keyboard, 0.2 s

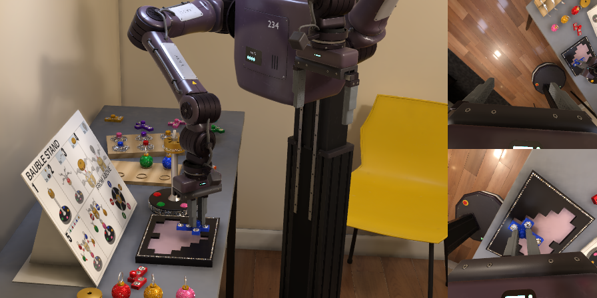R -47 834 1615, 0 100 0, -83 0 -55, 14. L 193 443 1317, 0 100 0, -66 0 75, 110. Base. Camera 899, 1 37 93, 100 -2 0

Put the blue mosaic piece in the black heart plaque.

R> a1 w1 x14
